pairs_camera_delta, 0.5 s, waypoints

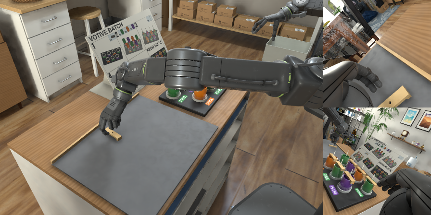R 477 -337 1198, -34 88 33, -94 -30 -18, 81, tips 13 -10 103, 18 89 104, 3 90 105, -11 90 102, -24 88 86. L -174 70 900, 0 79 62, 64 -47 61, 41, tips 13 -13 104, 20 -66 105, 5 -66 105, -9 -34 55, -18 -33 50. Base. Camera 662, 1 -79 -62

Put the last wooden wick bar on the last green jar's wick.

R: position x=+0 y=+0 z=+0 index index_x=+0 index_y=+0 index_z=+0 | L: position x=-1 y=+18 z=+16 rotation rx=+0.0 ry=-0.4 rz=-0.3 grip=-17 thumb thumb_x=+0 thumb_y=-8 thumb_z=+0 index index_x=+0 index_y=+9 index_z=+0 middle middle_x=+0 middle_y=+10 middle_z=+0 ring ring_x=+0 ring_y=+0 ring_z=+0 little little_x=+1 little_y=+0 little_z=-1 | base forward=+0 left=+0 turn_left=+0.0
